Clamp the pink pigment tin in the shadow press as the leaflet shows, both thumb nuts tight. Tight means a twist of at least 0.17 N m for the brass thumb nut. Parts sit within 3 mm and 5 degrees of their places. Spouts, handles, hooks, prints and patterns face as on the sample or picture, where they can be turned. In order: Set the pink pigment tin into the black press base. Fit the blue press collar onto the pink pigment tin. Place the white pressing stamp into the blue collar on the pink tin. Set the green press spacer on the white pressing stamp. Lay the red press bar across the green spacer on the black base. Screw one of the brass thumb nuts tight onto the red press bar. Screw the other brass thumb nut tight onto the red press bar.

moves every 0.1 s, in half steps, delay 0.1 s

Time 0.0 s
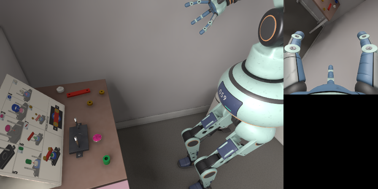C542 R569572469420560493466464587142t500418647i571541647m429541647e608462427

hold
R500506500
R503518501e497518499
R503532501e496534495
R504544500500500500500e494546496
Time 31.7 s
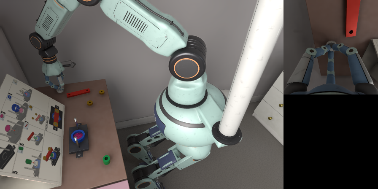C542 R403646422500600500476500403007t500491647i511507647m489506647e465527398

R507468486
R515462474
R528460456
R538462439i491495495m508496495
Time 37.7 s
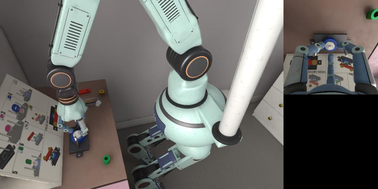C542 R449635350500600500477500403037t500473647i523513647m477513646e491499365

R564496493
R571502488
R566506477
R557508466
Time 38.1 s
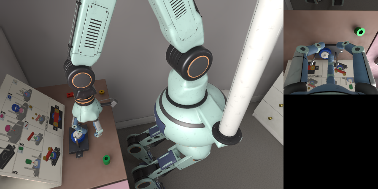C542 R463634348500600500476500403037t500473647i523513647m477513646e498495365

R549508450
R541508436
R534512430
R526516437
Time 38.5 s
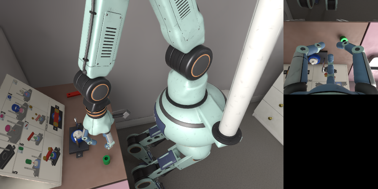C542 R473636336500600500476500403037t500473647i523513647m477513646e500494361

R518518454500500500500
R510520472
R505518487
hold
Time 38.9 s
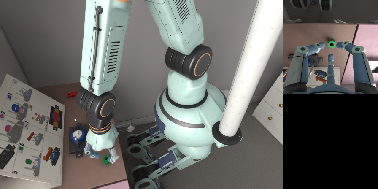C542 R476640328500600500476500403037t500473647i523513647m477513646e499497354

hold
R500500500
hold
hold
R498512501
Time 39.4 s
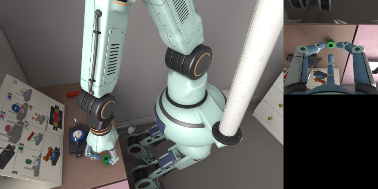C542 R476641327500600500476500403037t500473647i523513647m477513646e498498353

R498524501
R498528501
R498528501
R500524500
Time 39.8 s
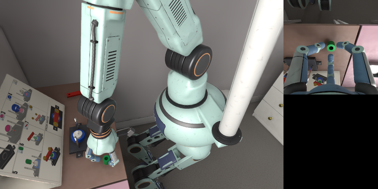C542 R476645327500600500477500403037t500473647i523513647m477513646e495501351

R500516500
R500508500
hold
hold
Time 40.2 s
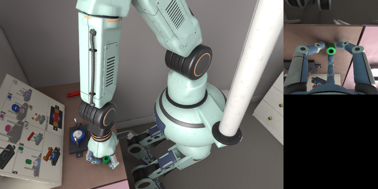C542 R476648327500600500477500403037t500473647i523513647m477513646e492503348

hold
Rt500506500i496498500m504498500
hold
Rt500506500i496498500m504498500
Rt500506500i496498500m504498500
Rt500506500i496498500m504498500
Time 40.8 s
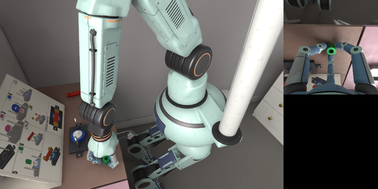C542 R476648327500600500477500403028t500479647i520511647m481511647e492503348

Rt500506500i496497500m504498500
Rt500501500i500499500m504497500
Rt500504497i495496497m505497497
Rt500509495i489494494m510494494
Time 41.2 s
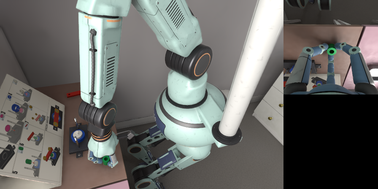C542 R476648327500600500476500403022t500483648i518510647m483510647e492503348

hold
R500494500m508495496
R500484500t500508497
R497476508
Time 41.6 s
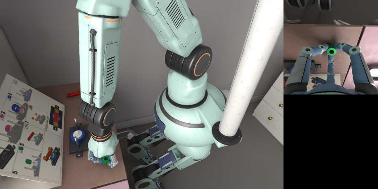C542 R476648327500600500476500403020t500484646i516510646m484509646e493503349

R492468518m509494496
R488466533
R481470549
R474474563
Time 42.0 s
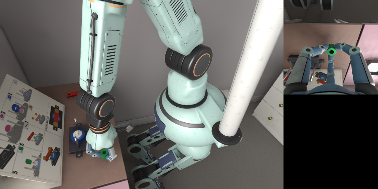C542 R474642331500600500477500403020t500484647i516510646m484509646e496498354

R466480566
R459484558
R452486546t500509496i490493495m511494494
R442486532t500507497i491494496m510495495
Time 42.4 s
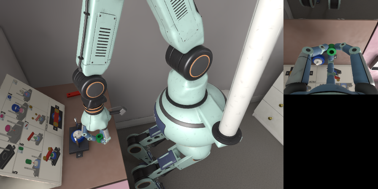C542 R467637344500600500476499403020t500484647i516510646m484509646e498495363

R428486519
R425488511
R433492506m509494496
R451500503500500500500
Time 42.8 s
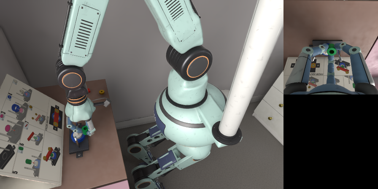C542 R453634349500600500476500403020t500484647i517510646m484510646e494497365

R470510501
R483512501
hold
hold
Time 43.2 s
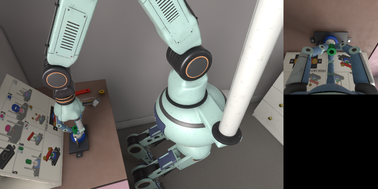C542 R445636350501600500476500403020t500484647i517510646m484510646e489500365

hold
hold
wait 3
R502502504
R502504506
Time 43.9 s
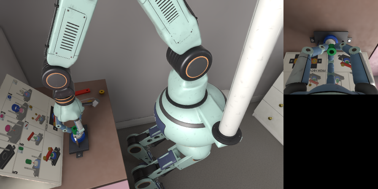C542 R445636350500600500476500403020t500484647i517510646m484510646e489500365

R502508504
R501512502
R500512500
R501512497
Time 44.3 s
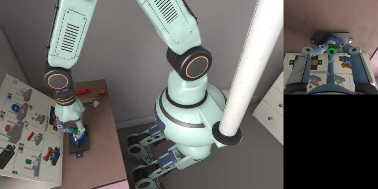C542 R446637351500600500476500403020t500484647i517510646m484510646e488501365

R501512497
R499512498
hold
R500502500
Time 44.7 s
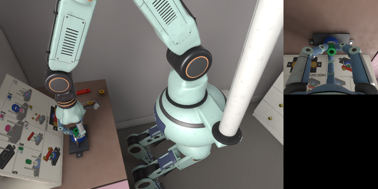C542 R446640350500600500476500403020t500484647i517510646m484510646e487502364

hold
Ri490496496m509494495
Rt500506498i492497497m507495497
Rt500502499i498499499m503498499
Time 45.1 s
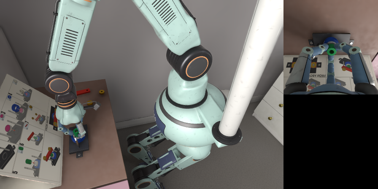C542 R446640350500600500476500403020t500484647i516510646m484509646e487502364

Rt500499500i501500500m499501500
Rt500497500i503501500m497502500
Rt500495500i504502500m496503500
Rt500490500i508504500m493504500
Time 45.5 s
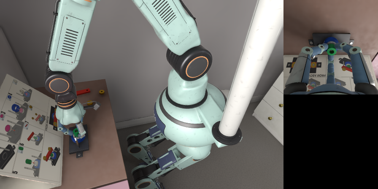C542 R446640350500600500476500403023t500483647i518511647m482510647e487502364

Rt500492500i504502500m496502500
hold
hold
hold
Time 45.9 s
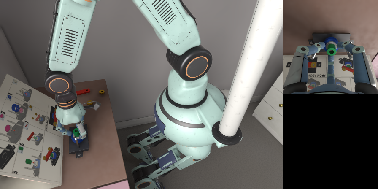C542 R446640350500600500476500403037t500473647i523514647m477513647e487502364

R500498500
hold
R500498500
R500488500
R500476500
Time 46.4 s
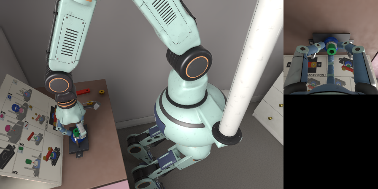C542 R445639350500600500476500403037t500473647i523514647m477513647e487502364

R500460500
R500450500
R500456500
R500468500
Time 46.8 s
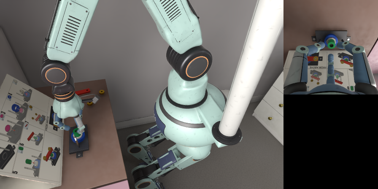C542 R446631350500600500476500403037t500473647i523514647m477513647e492498366

R500484500
R500494500
hold
hold
hold
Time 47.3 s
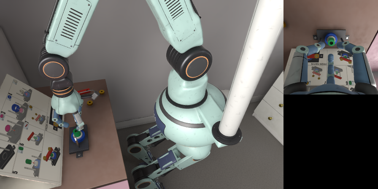C542 R446628350500600500476500403037t500473647i523514647m477513647e495496367

Rt500492502i507503502m493504502
Rt500475505i522512505m477513505
Rt500457503i538522503m462522503
Rt500458498i540523498m460523498
Rt500470495i528516495m472516495
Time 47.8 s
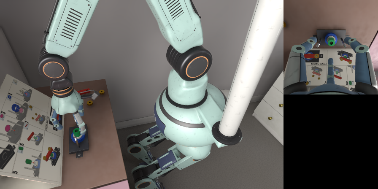C542 R446628350500600500476500403101t500440652i550529652m450529652e495496367

Rt500485495
Rt500493498
hold
Rt500499500
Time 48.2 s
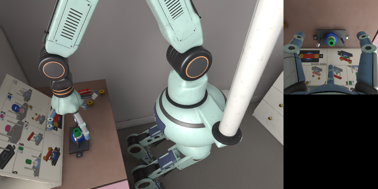C542 R446628350500600500476500403142t500418647i570540647m430541647e495496367

Rt500506500i496498499m504497499
R499502507t500513500i490495500m510494500
R495502515t500512500i490495500
R492504527t500509500i490495500m509495500
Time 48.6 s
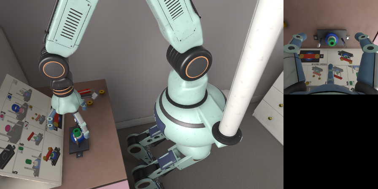C542 R445628351500600500477500403130t500427647i563537647m437536647e495496367

R489508537500498500500t500506500i491495500m509495500
R487510548500492500500t500505500i491494500m509495500
R485512558500486500500t500505500i491494500m509495500
R483512563500480500500t500506500i491494500m509495500
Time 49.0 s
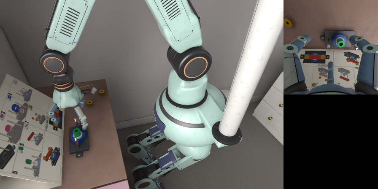C542 R443630360500600500480500402108t500436647i552530647m447530647e493497369

R483512565501478502500t500507500i491495500m509495500
R483512565501478502500t500508500i490495500m510495500
R483512563502478499500t500508499i490494496m510494497
R481514564502478499500t500508499i490494492m510494493
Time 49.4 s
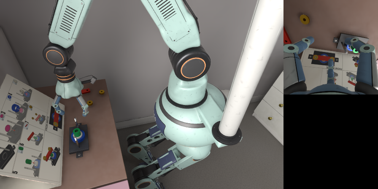C542 R439632374500600499496499400085t500444647i541524647m458524647e490498374

R483514563501478502500t500508500i490494489m510494489
R483512563501478502500t500511497i495497493m509495488
R483512565500476500500t500512493i496498494m504498494
R483514565500476500500t500512490i497498496m503498496
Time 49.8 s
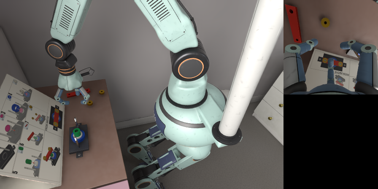C542 R436635388500600500514500401059t500456645i530517636m471517635e486501380

R481514564503478501500t500510490i499499499m500500499
R483512563503478501500t500506498i497498498m504497497
R483512563500478500500t500498502i499500499m501500500
R483514563500480500500t500500499
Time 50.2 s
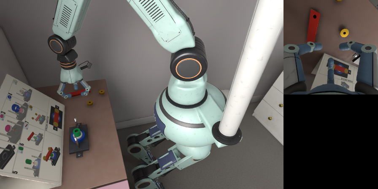C542 R432638402500600500530500405047t500468636i527516633m473515632e481505386

R485518558501482502500i499499499m501500500
R487520548501488502500t500504497i496497498m504497498
R490520539502494499500t500502497i501500500m499500500
R494518522
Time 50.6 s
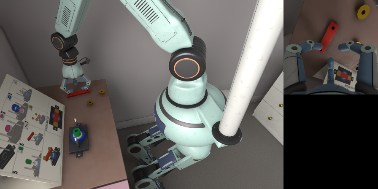C542 R429642413500600499541499409043t500468634i525514632m475514632e477510393

R497514510i502502501
R499510503501500502500
hold
R500500500
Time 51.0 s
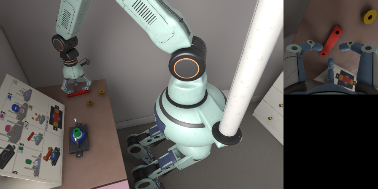C542 R428644416500600500541500409046t500469632i527516633m473516633e475512394

hold
hold
R501514497500498500500
R503528497
R501536497500498500500
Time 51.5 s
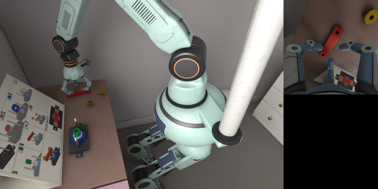C542 R428646416500600500542500409046t500469632i527516633m473516633e475513395

R499538498
R500528500
R500518500
R500508500
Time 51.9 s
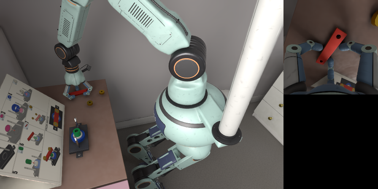C542 R428653415500600500543500410046t500469632i527516633m473516633e471517395

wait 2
Rt500504501i496498501m504498501
hold
Rt500503500
hold
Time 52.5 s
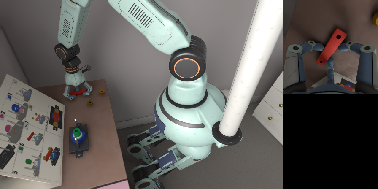C542 R428653415500600500543500410041t500472633i525514632m475514632e471518396

Rt500503499i498498499m503499499
Rt500504499i496498498m504498498
hold
Rt500503499i497498499m503498499
R502498499
R502488499
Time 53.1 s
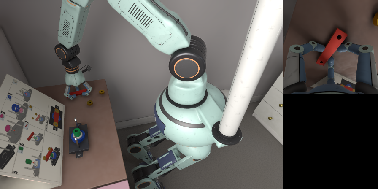C542 R428653415500600500543501410034t500474632i521513631m479513631e471518396

R501476493t500503499i497497499
R503464481500502500500
R506458463499514498500
R508456445500532500500t500504499m503497499
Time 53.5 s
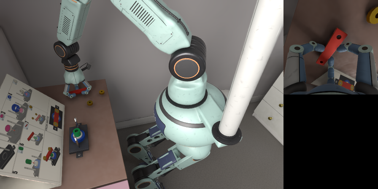C542 R429649413500600500542500409034t500474632i521513632m479513632e473514394

R511460426500550500500
R515462414499564498500
R517464404499574498500
R517466404500576500500
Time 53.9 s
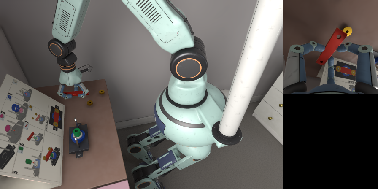C542 R431640398500600500509500400034t500475633i521513632m479513632e479507385

R515464405498578501500
R516464407497578499500
R515466405499578498500
R516466403499578498500
